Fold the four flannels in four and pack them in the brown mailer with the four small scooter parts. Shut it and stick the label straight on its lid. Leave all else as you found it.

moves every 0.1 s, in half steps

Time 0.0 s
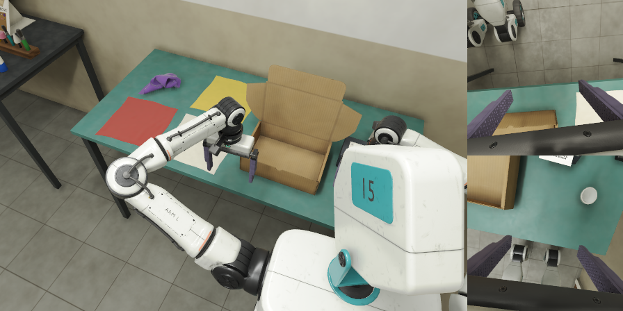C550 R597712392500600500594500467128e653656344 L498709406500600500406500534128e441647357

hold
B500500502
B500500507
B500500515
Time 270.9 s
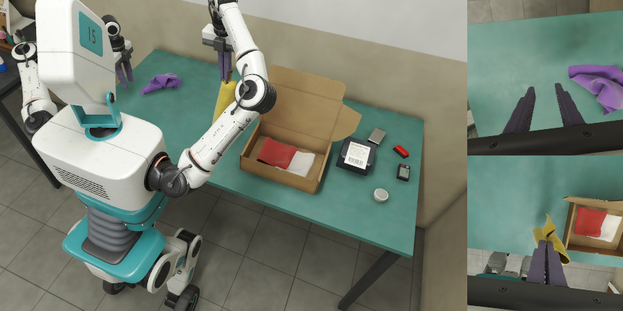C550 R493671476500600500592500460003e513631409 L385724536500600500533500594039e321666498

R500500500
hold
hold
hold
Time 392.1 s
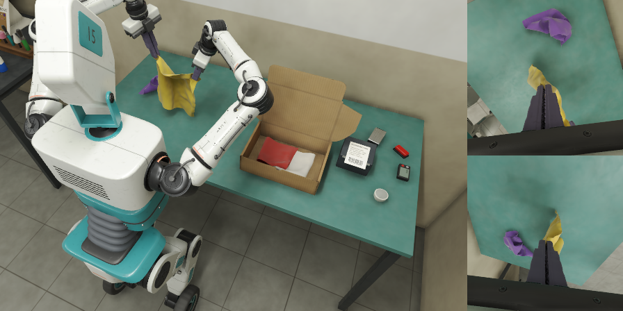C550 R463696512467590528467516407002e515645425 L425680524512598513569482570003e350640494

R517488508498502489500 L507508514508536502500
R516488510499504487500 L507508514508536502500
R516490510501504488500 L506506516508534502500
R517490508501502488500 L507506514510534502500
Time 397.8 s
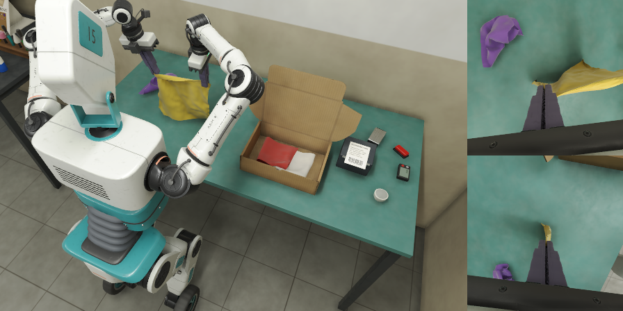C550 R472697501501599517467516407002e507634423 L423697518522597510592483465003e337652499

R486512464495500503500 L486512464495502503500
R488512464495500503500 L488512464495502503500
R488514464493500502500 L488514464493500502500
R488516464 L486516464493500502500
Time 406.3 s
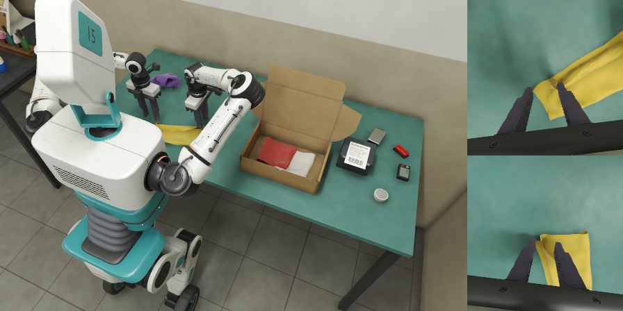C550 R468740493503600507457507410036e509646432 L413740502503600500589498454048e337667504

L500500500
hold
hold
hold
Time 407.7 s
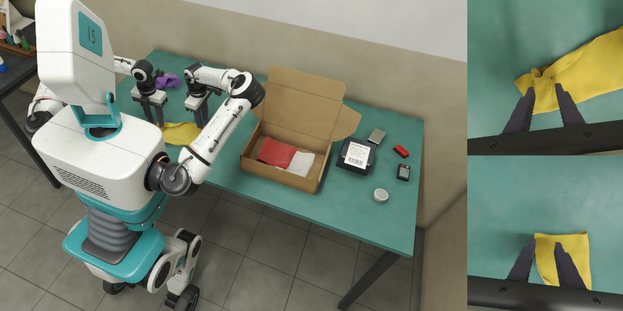C550 R468740493503600507457507410036e509647432 L420743493501600500594499467039e346666505

L512516484500484502500
L507518489500486502500
L503524495500490500500
L500526498
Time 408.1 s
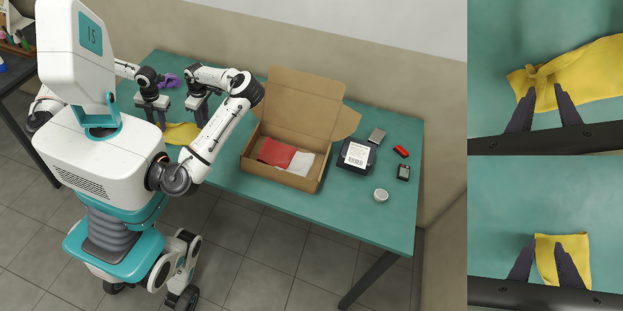C550 R468740493503600507457507410036e508646432 L422747490500600500597500477036e349667505

L500524500500500500500
L500520500500502500503
L500512502
L500504508500500500505
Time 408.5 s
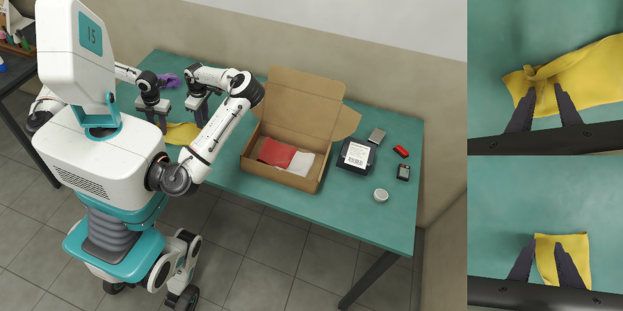C550 R468740493503600507457507410036e508646432 L422751490500600500597500476036e350669506

L501500513
L502500517500500500503
L501500521
L501500521
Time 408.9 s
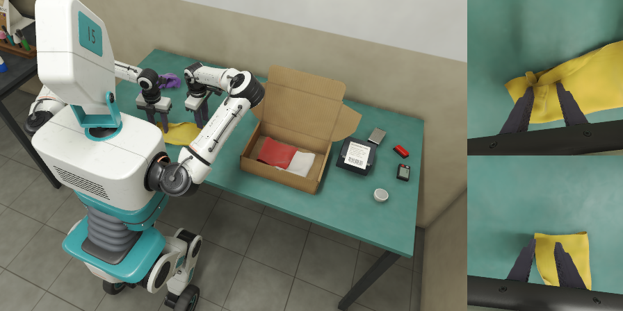C550 R468740493503600507457507410036e508646432 L422751494500600500597500476044e349670506

L501500521
L502500519500500500507
L502500517
L500500516500500500505
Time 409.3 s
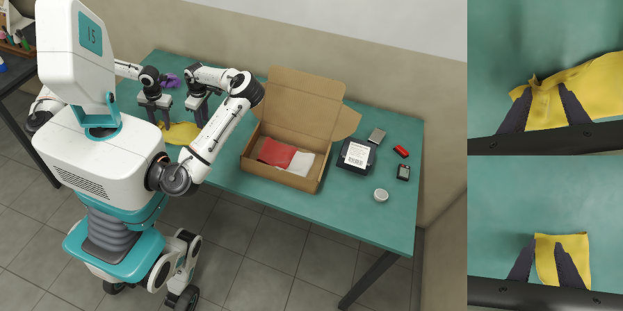C550 R468740493503600507457507410036e508646432 L422751498500600500597500477051e349670506

L500500518
L500500518500500500505
L500500516
L498500516502500500504
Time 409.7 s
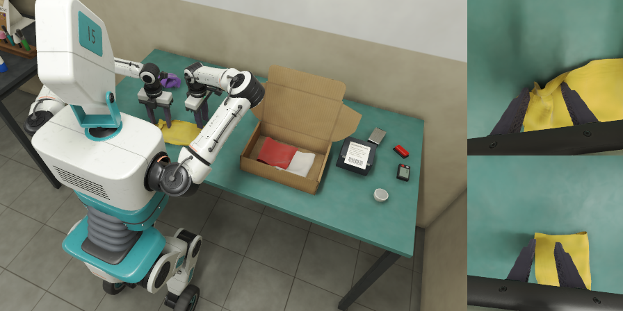C550 R468740493503600507457507410036e508646432 L422751502500600499597500477061e348671506

L496500516
L497500514500500500505
L495500511
L494498509
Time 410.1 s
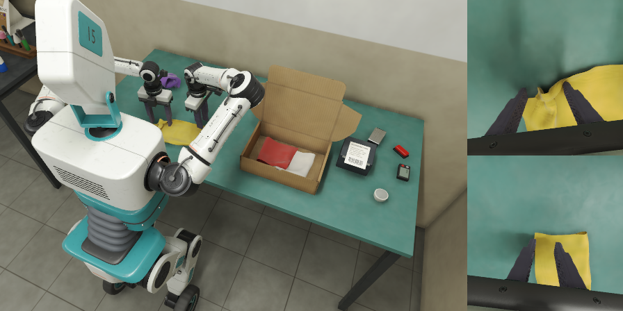C550 R468740493503600507457507410036e508646432 L421751505500600500597500476070e347671506

L491492504
L489484502e488488497
L488474499e487478495
L486466497
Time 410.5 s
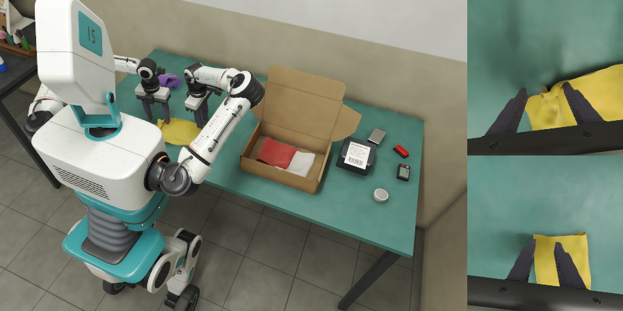C550 R468740493503600507457507410036e508646432 L419748505500600500597500477070e345669505

L485458494500500500500
L485458494
L491474496
hold
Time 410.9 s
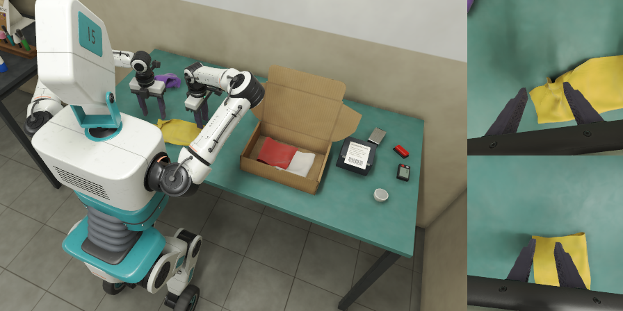C550 R468740493503600507457507410036e508646432 L416740504500600500597500477070e341665504

R500500500 L500500500
hold
L500500498500500500492
L510504486500498500500
L521510472500498500484
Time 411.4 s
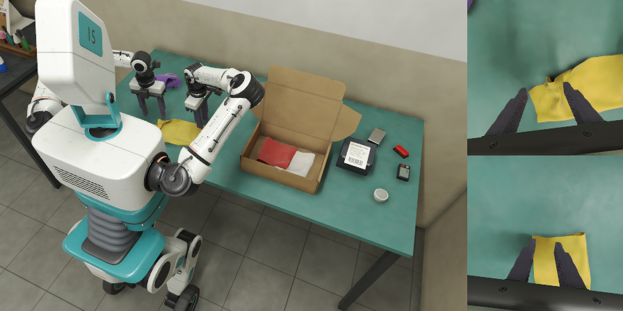C550 R468740493503600507457507410036e508646432 L417740503500600500597500477070e342665504

L524514467501498502500
L522514470501496502475
L514516477
L508518485500498500500
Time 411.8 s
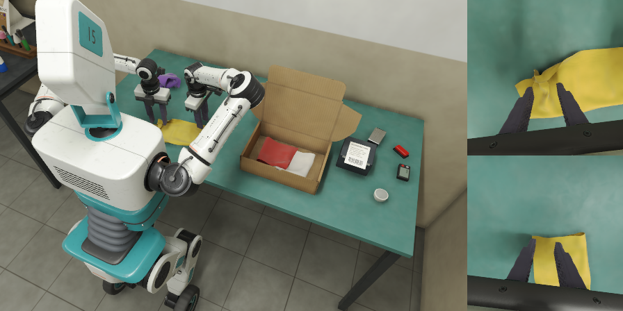C550 R468740493503600507457507410036e508646432 L421744496499600501598501479045e348666505

L504522493
L502524499
L500528500
L500528500e501510502
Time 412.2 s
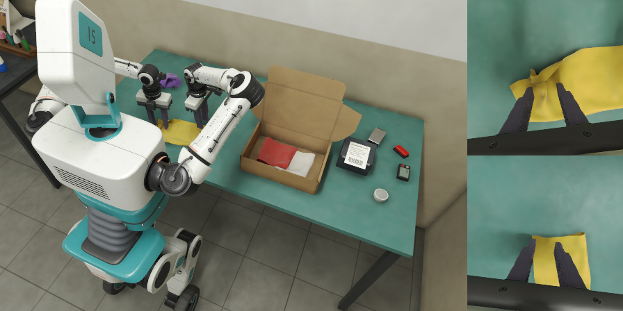C550 R468740493503600507457507410036e508646432 L422749496499600501598502480045e350668506

L500522500e504504501
R500500500 L500516500
hold
L500502500500500500505
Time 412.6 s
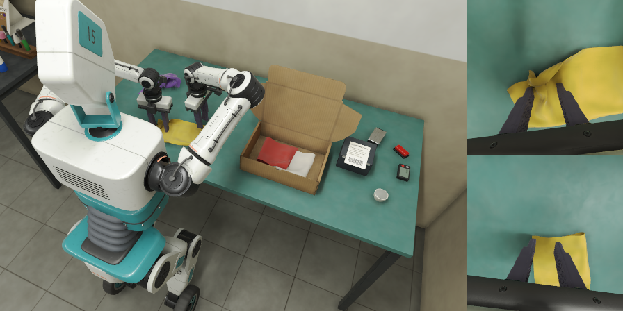C550 R468740493503600507457507410036e508646432 L422752496499600501598501480045e350669506

L500504502
hold
L498504501
hold
hold
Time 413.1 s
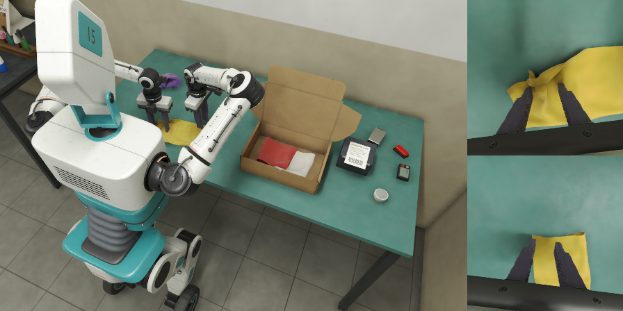C550 R468740493503600507457507410036e508646432 L422752496499600501598501480050e350669506

L498504500500500500505
L496504501
L496504501500500502506
L493504502
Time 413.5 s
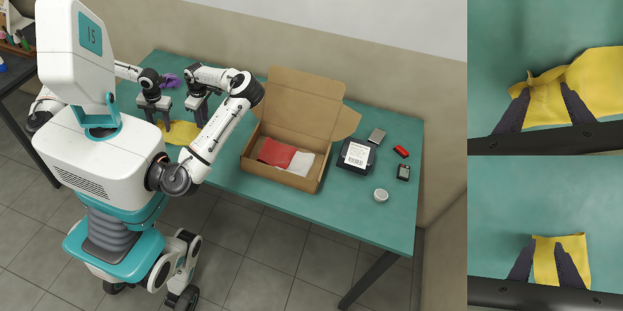C550 R468740493503600507457507410036e508646432 L421752496499600501598501480060e349669506

L491504502500500500505
L489504502
L489504502500500502505
L489504502
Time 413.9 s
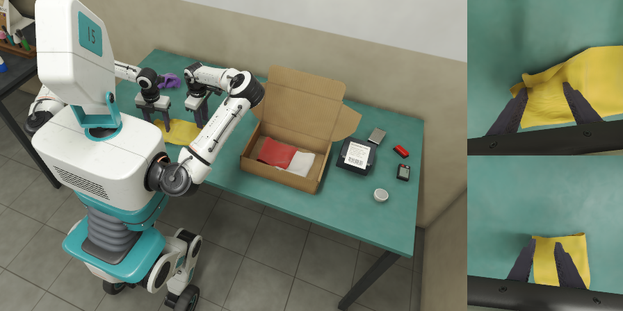C550 R468740493503600507457507410036e508646432 L420752496499600501598501480069e348670506

L489504502500500502505
L489504502
L491504502500500500505
hold
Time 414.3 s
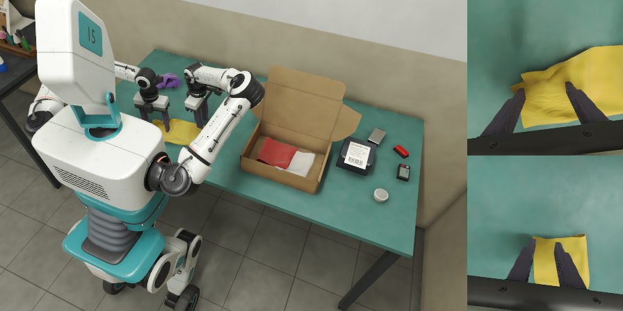C550 R468740493503600507457507410036e508646432 L418752496499600501598501480079e346670506

L494504501
L496504501
L496502501
L496498501
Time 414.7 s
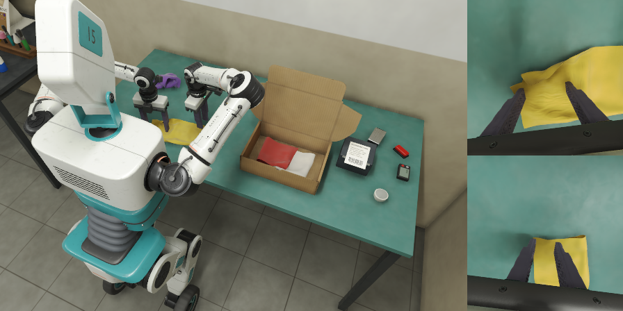C550 R468740493503600507457507410036e508646432 L418752496499600501598501480079e345670505

L495490503
L495478505
L495466505
L494456507
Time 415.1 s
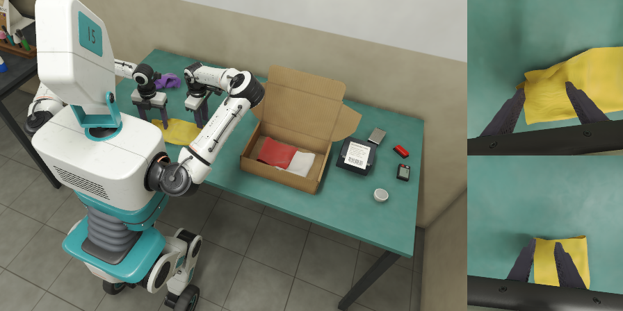C550 R468740493503600507457507410036e508646432 L417748497499600501598501480079e344668505

L492454508
L495470505e495480495
L498490501
hold
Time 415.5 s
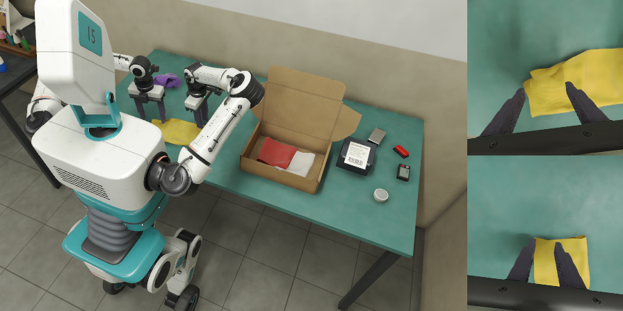C550 R468740493503600507457507410036e508646432 L416741498499600501598501480079e342664504

hold
L497502495500484500497
L494502490500468498494
L494502490502464499500
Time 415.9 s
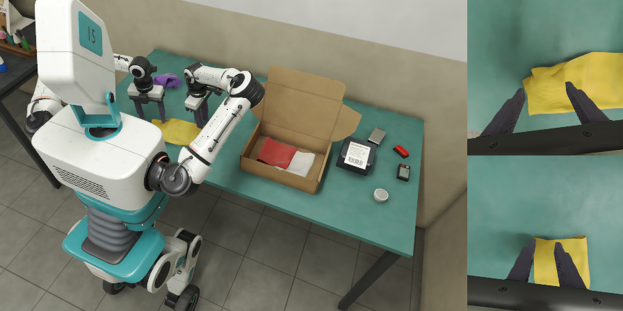C550 R468740493503600507457507410036e508646432 L415741497500600501600500491074e341664504

L494502490502464499496
L494502490501462496500
L494502490501462496497
L494502490500464498500e495490497
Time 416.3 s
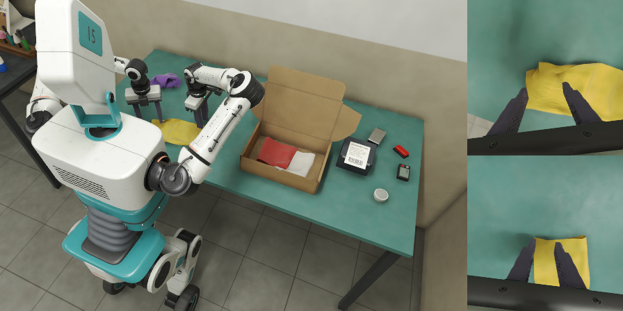C550 R468740493503600507457507410036e508646432 L414742495501600502598498520067e339664503

L496502493502464499497
L496502493503464497500
L496504493501464496497
L496504493500464498500
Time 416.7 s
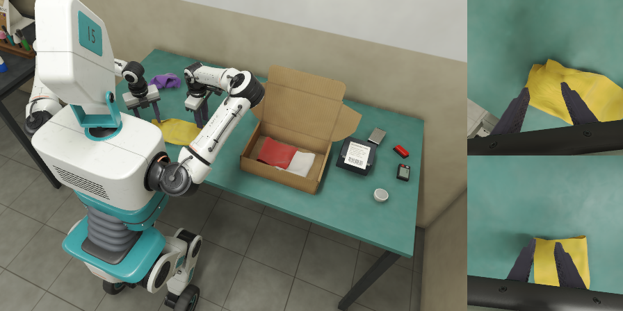C550 R468740493503600507457507410036e508646432 L413743494503600504589496546061e338663503

L496506493500464498497
L495506495502464499500
L495506495502464499497
L497506495501464496500e497492497
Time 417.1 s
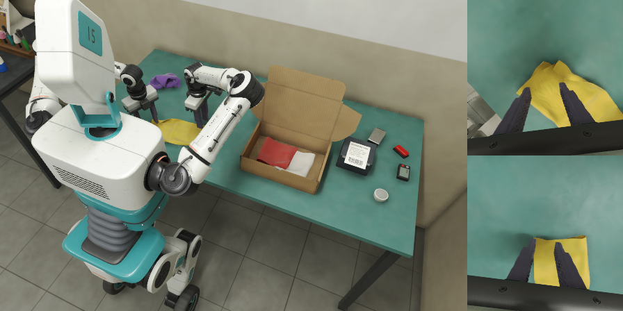C550 R468740493503600507457507410036e508646432 L412744492503600506573494568055e338663503

L497506495501464496497
L497506497502464499500
L499506498502464499497
L499506498501464496500
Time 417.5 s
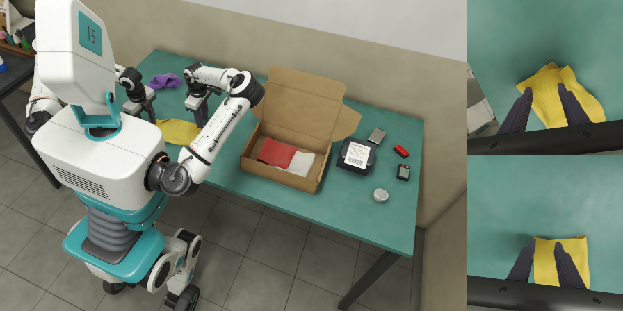C550 R468740493503600507457507410036e508646432 L411745492503600509551491585049e338661503

L499508498501464496497
L498508500500464498500
L498508500500466498500
L500512500500478498500
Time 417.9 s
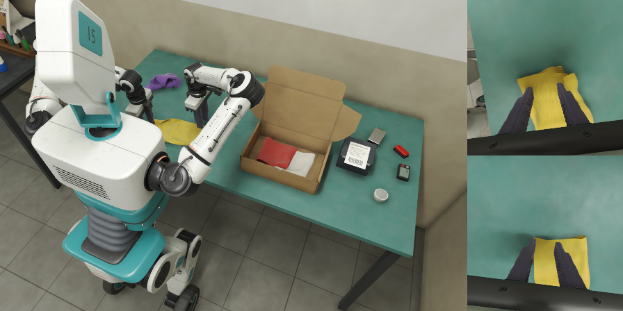C550 R468740493503600507457507410036e508646432 L411747491503599510527490596046e338662503

L500514500
L500516500
L500518500
L500516500e508500500
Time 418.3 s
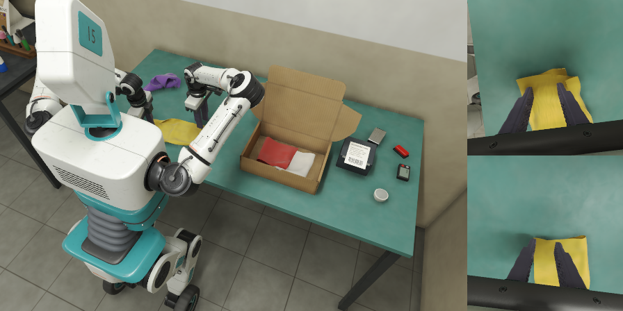C550 R468740493503600507457507410036e508646432 L411750491503599510523489597046e339664503

L500512500e506498499
hold
L500504500500500500508
hold
